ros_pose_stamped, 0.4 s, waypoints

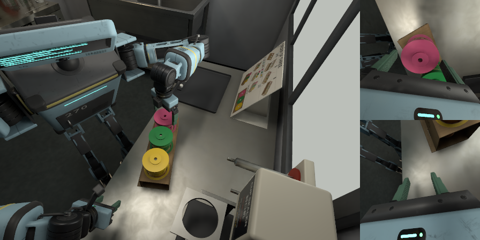R 508 -144 72, -31 49 -82, 84 54 0, 55. L 379 220 143, 0 0 -100, 100 0 0, 110. Base. Camera 801 -117 751, -45 46 -77, 69 73 3
right_pose: {position: {x: 0.5076, y: -0.1439, z: 0.0724}, orientation: {x: -0.457, y: -0.836, z: -0.147, w: 0.266}}
right_gripper: {position: 0.0545}
left_pose: {position: {x: 0.3794, y: 0.2205, z: 0.1429}, orientation: {x: 0.708, y: 0.706, z: 0.000, w: 0.002}}
left_gripper: {position: 0.1100}
base: {forward: 0.0000, left: 0.0000, turn_left: 0.000}

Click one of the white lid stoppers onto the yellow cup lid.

right_pose: {position: {x: 0.5075, y: -0.1438, z: 0.0724}, orientation: {x: -0.457, y: -0.836, z: -0.147, w: 0.266}}
left_pose: {position: {x: 0.3495, y: 0.2856, z: 0.1671}, orientation: {x: 0.710, y: 0.704, z: 0.003, w: -0.002}}
